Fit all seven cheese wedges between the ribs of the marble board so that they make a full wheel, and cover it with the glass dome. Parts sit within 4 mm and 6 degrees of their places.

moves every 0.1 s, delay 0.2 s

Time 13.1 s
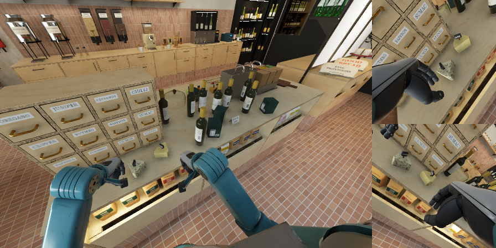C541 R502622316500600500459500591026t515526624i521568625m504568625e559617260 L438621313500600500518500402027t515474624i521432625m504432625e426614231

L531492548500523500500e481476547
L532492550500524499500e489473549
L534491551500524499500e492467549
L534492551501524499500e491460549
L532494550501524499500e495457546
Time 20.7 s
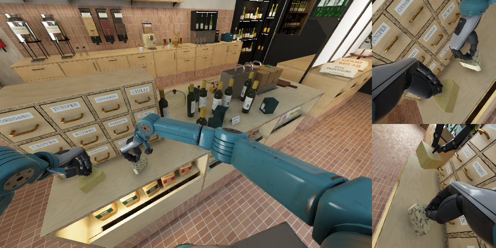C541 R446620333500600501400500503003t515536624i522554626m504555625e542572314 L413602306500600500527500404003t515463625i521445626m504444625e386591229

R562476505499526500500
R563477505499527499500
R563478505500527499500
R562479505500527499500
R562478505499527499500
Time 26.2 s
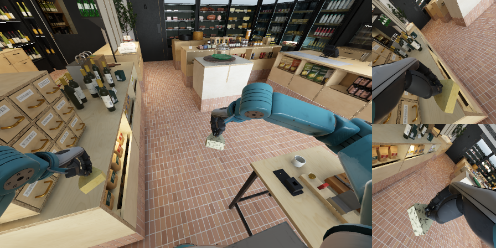C541 R531588339500600500472500596003t516536624i522554625m504555625e607559296 L413602306500600500527500404003t515463625i521445626m504444625e384591229

B460551440
B462549442
B463548443
B464546446
B466544449
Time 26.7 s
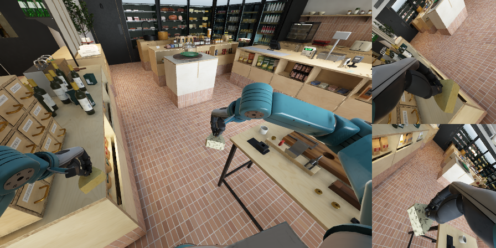C541 R531588339500600500472500596003t516536624i522554625m504555625e607559296 L413602306500600500527500404003t515463625i521445626m504444625e384591229

Li500510496m500504499 B468541451
B469539454
B471536457
B473534460
B475531463
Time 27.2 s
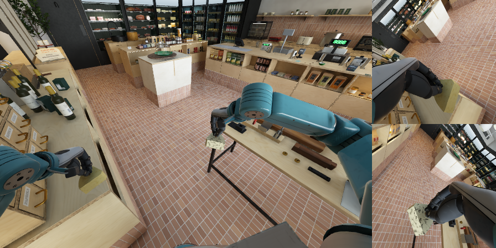C541 R531588339500600500472500596003t516536624i522554625m504555625e607559297 L413602306500600500527500404003t515463625i522445625m504443626e385591229

B477528466
B479525469
B482523473
B484520476
B486516480
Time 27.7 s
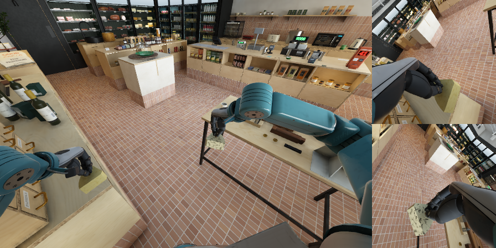C541 R531588339500600500472500596003t516536624i522554625m504555625e607559301 L413602306500600500527500404003t515463625i522445625m504443626e386591229

B488513484
B491510487
B494507491
B497505495
hold
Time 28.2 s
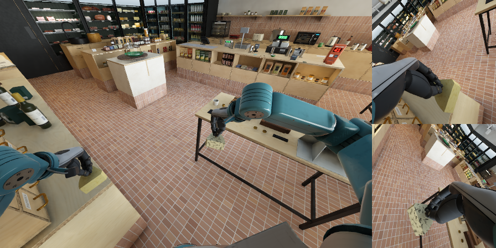C541 R531588339500600500472500596003t516536624i522554625m504555625e607559301 L413602306500600500527500404003t515463625i522445625m504443626e386591229

Lt502486495 B498501498
B495503497
B491506494
B488508492
B486511490
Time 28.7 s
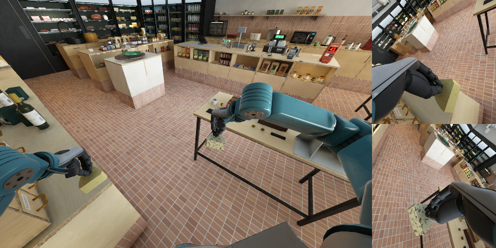C541 R531588339500600500472500596003t516536624i522554625m504555625e607559301 L413602306500600500527500404003t515463624i522445625m504443626e385591229

B483513488
B480515486
B477517484
B474519482
B472521480
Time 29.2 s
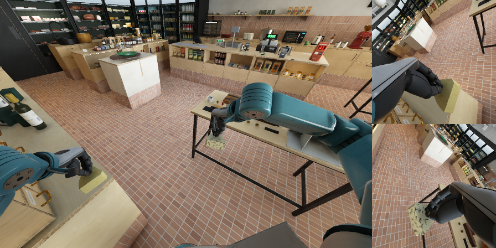C541 R531588339500600500472500596003t516536624i522554625m504555625e607559301 L413602306500600500527500404003t515463624i522445625m504443626e386591229

B469523479
B467525477
B464527475
Rt501512496m500495497 Lt503486495m500505497 B462529473
B459531471
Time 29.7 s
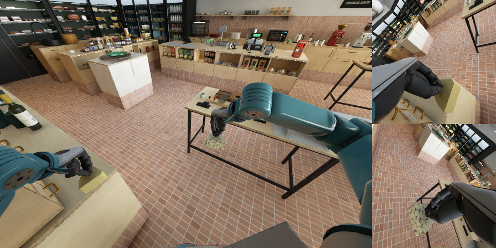C541 R531588339500600500472500596003t516536624i522554625m504555625e607559297 L413602306500600500527500404003t515463624i522445625m504443626e385591228

B457532470
B455534469
B454536467
B452537465
B450538464
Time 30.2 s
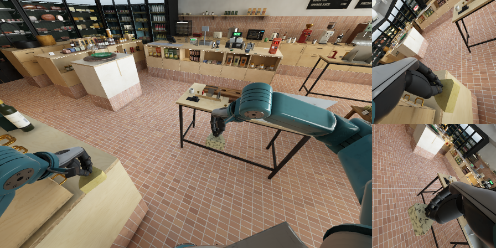C541 R531588339500600500472500596003t516536624i522554625m504555625e607559296 L413602306500600500527500404003t516463625i522445625m504444625e384591228

B449540464
B447541463
B446542462
B445543461
B444544460
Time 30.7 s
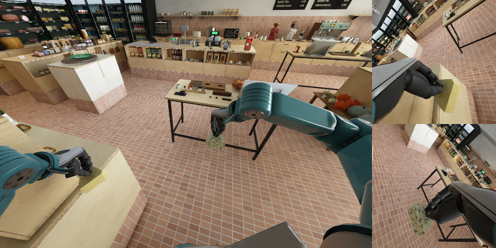C541 R531588339500600500472500596003t516536624i522554625m504555625e607559301 L413602306500600500527500404003t516463625i522445625m504444625e386591229

B443544459
B442545458
B441545458
B441546458
B441546458
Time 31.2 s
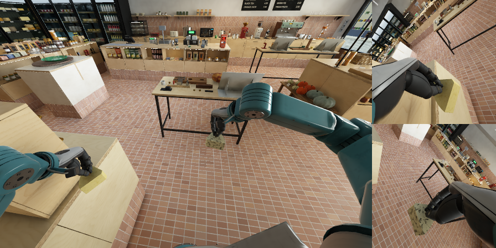C541 R531588339500600500472500596003t516536624i522554625m504555625e607559301 L413602306500600500527500404003t516463625i522445625m504444625e386591229

B441546458
B441546458
B441546458
B442545459
Rm500497499 B442545459
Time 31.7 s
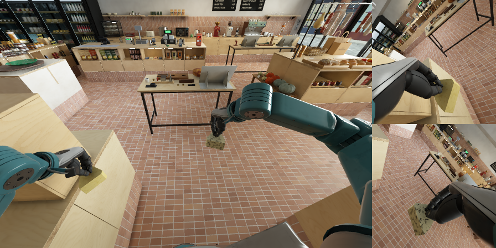C541 R531588339500600500472500596003t516536624i522554625m504555625e607559301 L413602306500600500527500404003t516463625i522445625m504444625e386591229

B443545459
B443544459
B444543460
B445542461
B447541462
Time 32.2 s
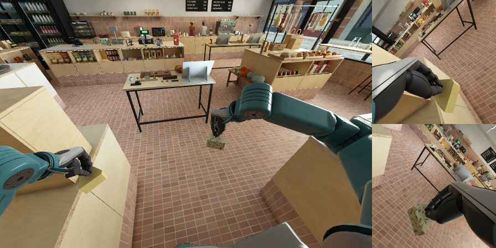C541 R531588339500600500472500596003t516536624i522554625m504555625e607559301 L413602306500600500527500404003t516463625i522445625m504444625e386591229

B448540463
B449539464
B451538466
B453536467
B455535468
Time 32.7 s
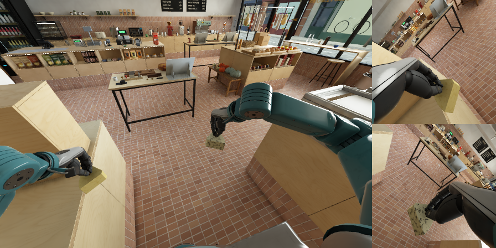C541 R531588339500600500472500596003t516536624i522554625m504555625e607559297 L413602306500600500527500404003t516463625i522445625m504444625e385591228

B457533469
B458531471
Rm501496498 B460530472
B463528474
B466526476
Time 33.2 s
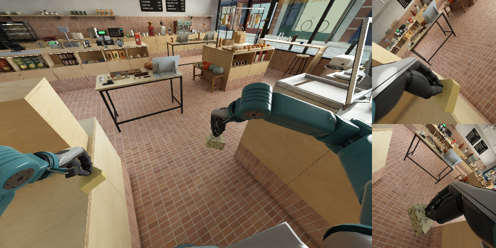C541 R531588339500600500472500596003t516536624i522554625m504555625e607559297 L413602306500600500527500404003t516463625i522445625m504444625e385591228

B468524477
B471522479
B473520481
B476518483
B479516485
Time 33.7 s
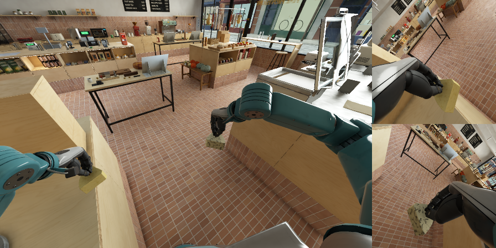C541 R531588339500600500472500596003t516536624i522554625m505555625e607559299 L413602306500600500527500404003t516463625i522445625m504444625e385591229

B482513488
B484511490
B487509491
B490507493
B494505495
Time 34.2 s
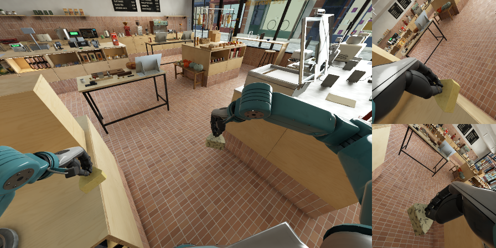C541 R531588339500600500472500596003t516536624i522554625m505555625e607559300 L413602306500600500527500404003t516463625i522445625m504444625e386591229

B497502498
B499502499
B498505499
B496511499
B493517498
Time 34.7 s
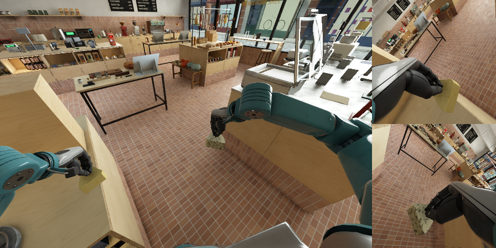C541 R531588339500600500472500596003t516536624i522554625m505555625e607559301 L413602306500600500527500404003t516463625i522445625m504444625e385591229

B491523497
B489528497
B488533496
B486537495
B484542494
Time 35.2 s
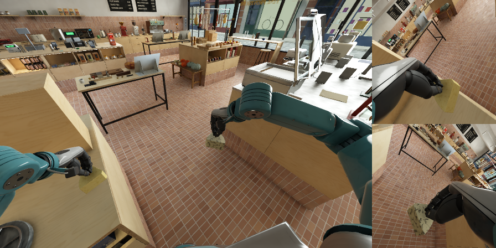C541 R531588339500600500472500596003t516536624i522554625m505555625e605559300 L413602306500600500527500404003t516463625i522445625m504444625e384591228

B482547494
B481551494
B480554493
B479557493
B478560492
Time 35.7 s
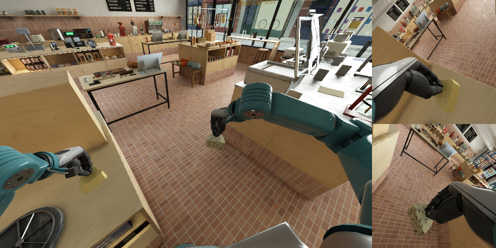C541 R531588339500600500472500596003t516536624i522554625m505555625e605559299 L413602306500600500527500404003t516463625i522445625m504444625e383591228

B477563492
B476565492
B475566492
B475567491
B475567491
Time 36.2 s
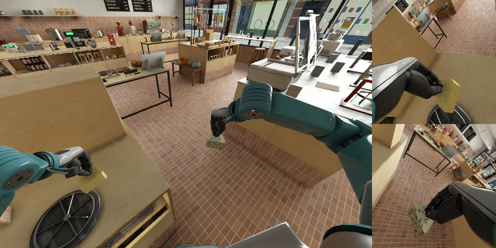C541 R531588339500600500472500596003t516536624i522554625m505555625e607559301 L413602306500600500527500404003t516463625i522445625m504444625e386591229

B475567492
B475567492
B475566491
B476565491
B476563492
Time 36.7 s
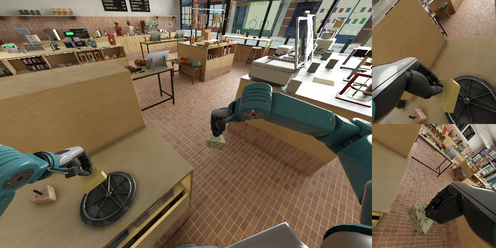C541 R531588339500600500472500596003t516536624i522554625m505555625e604559298 L413602306500600500527500404003t516463625i522445625m504444625e383591227

Rt502513496 B477560493
B478557493
B480554493
B481551493
B483547494
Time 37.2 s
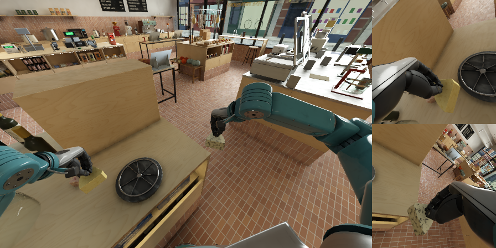C541 R531588339500600500472500596003t516536624i522554625m505555625e607559301 L413602306500600500527500404003t516463625i522445625m504444625e386591229

B484543495
B486538495
B488533496
B489527497
B491522497
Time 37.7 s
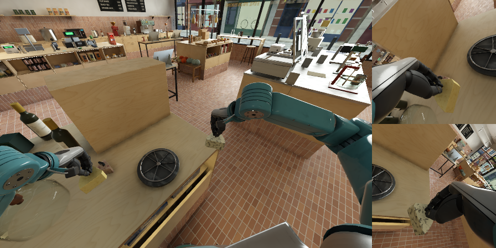C541 R531588339500600500472500596003t516536624i522554625m505555625e606559300 L413602306500600500527500404003t516463625i522445625m504444625e385591229

B494517498
B496511499
B498506499
hold
Lt501485494i498510496
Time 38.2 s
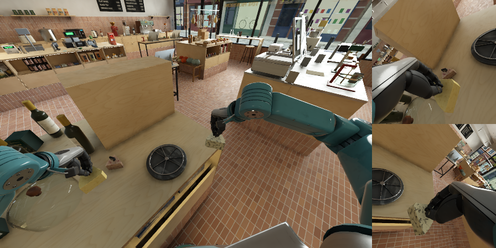C541 R531588339500600500472500596003t516536624i522554625m505555625e607559301 L413602306500600500527500404003t516463625i522445625m504444625e386591229

hold
hold
R499500499500501500500
R493502499500506500500
R484506498500512500500
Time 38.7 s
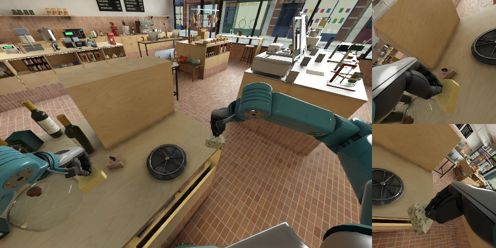C541 R531588339500600500473500596003t516536624i522554625m505555625e607559301 L413602306500600500527500404003t515463624i521445625m504444625e386591229

R472511497500521500500
R463515496501529500500e441511532
R458516495501533499500e434495534
R458516495501533499500e434471532
R458516495501533499500e432456526
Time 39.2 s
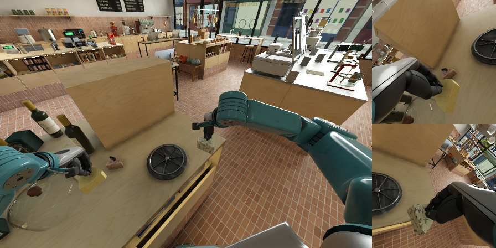C541 R516594338500600500514500599003t516536624i522554625m505555625e584563314 L413602306500600500527500404003t515463624i521445625m504444625e386591229

R459516496501535499500e428458517
R458516496501536499500e425470506
R457517495501536499500e426485496
R458520495501534499500e431498488
R460525495501531500500e438510482
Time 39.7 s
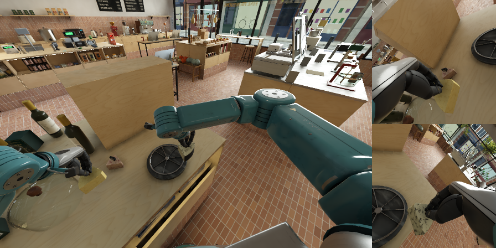C541 R496603336503600501565497576003t516536624i522554625m505555625e546547321 L413602306500600500527500404003t515463624i521445625m504444625e386591229

R470530496501524500500e454518481
R482532498500515500500e470520485
R492527500500507501500e486519491
R498518500e496514496
R500510500e500510498
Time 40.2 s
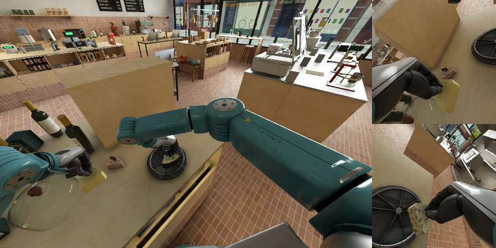C541 R480617334505600499591496542003t516536624i522554625m505555625e524555313 L413602306500600500527500404003t515463624i521445625m504444625e386591229

R500505500e501508499
R500502500e501504500
Re500503500
hold
Rt503513495i498492497
